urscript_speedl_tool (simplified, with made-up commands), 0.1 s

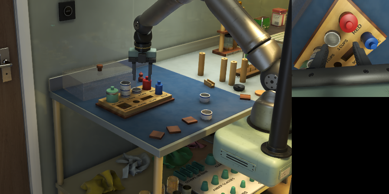R 0 644 1737, 0 100 0, 100 0 -3, 51. Camera 738, 1 39 92, 100 -3 0

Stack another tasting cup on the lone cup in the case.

speedl(in_tool([-0.010, 0.216, -0.091, 0.00, 0.00, 0.00]), a=5)
rq_move(137)
